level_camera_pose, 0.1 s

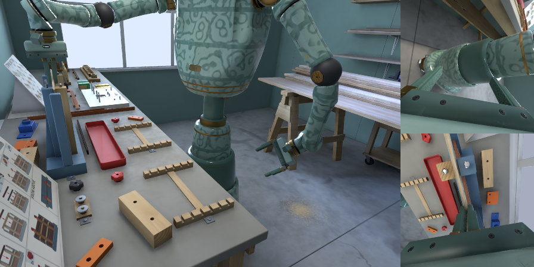R -484 180 826, 0 100 0, -87 0 -50, 5. L 294 520 932, -75 62 24, -23 -58 78, 110. Base. Camera 1258, 2 39 92, 100 -4 0
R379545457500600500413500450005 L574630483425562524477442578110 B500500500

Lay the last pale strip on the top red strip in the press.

R379546457500600500413500450000 L573630483
